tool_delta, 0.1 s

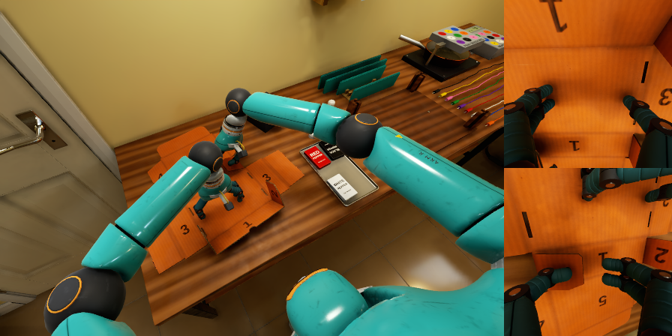R -104 595 426, -29 94 -21, -75 -35 -55, 38, tips 0 -30 130, 12 26 131, -12 26 131. L -102 613 299, 1 100 1, -85 1 -53, 102, tips 0 61 144, 12 -59 146, -12 -58 146. Base. Camera 631, -1 82 58, 100 1 0

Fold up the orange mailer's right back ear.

R498497491504500500491t500505500i500495500m500495500 L503501511499502500497t500497501i500501501m500501501 B500500500
